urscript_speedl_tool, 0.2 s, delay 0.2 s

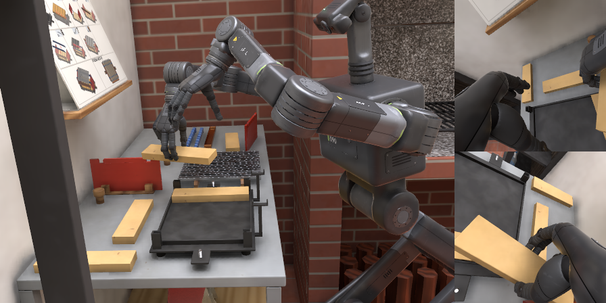R -159 382 1189, 8 98 17, -39 19 -90, 50, tips 15 14 124, 24 79 125, 7 79 125, -10 43 56, -22 41 51. L -89 257 1052, 0 100 0, 95 0 30, 96, tips 15 12 123, 21 -106 124, 4 -106 125, -13 -107 122, -28 -104 102. Base. Camera 1364, -1 31 95, 100 5 0

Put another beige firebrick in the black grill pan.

speedl(in_tool([0.165, 0.150, 0.113, 0.09, -0.11, -0.58]), a=5) # right
rq_move(162) # right
set_thumb([0.000, 0.000, 0.000]) # right
set_index([0.000, 0.000, 0.000]) # right
set_middle([0.000, 0.000, 0.000]) # right
set_ring([0.000, 0.000, 0.000]) # right
set_little([0.000, 0.000, 0.000]) # right
speedl(in_tool([-0.001, 0.002, -0.001, 0.00, 0.00, 0.00]), a=5) # left
rq_move(0) # left
set_thumb([0.000, 0.000, 0.000]) # left
set_index([0.000, 0.000, 0.000]) # left
set_middle([0.000, 0.000, 0.000]) # left
set_ring([0.000, 0.000, 0.000]) # left
set_little([0.000, 0.000, 0.000]) # left
set_base([0.000, 0.000, 0.00])
